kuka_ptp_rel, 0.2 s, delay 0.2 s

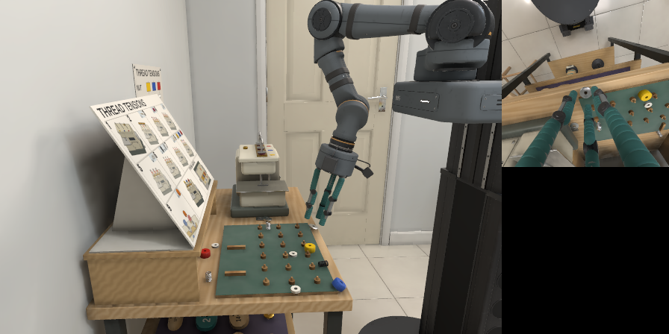R joints -65 107 74 133 -4 -47 -45, 367 0 37, 28 0 -96, -47 87 -14, 34. Torso joints 861. Base. Camera 561 832 413, -2 -96 -26, -100 2 -2

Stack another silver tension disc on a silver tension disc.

PTP_REL {A1 0.26, A2 -0.48, A3 1.35, A4 -1.40, A5 -0.18, A6 0.10, A7 -0.19}
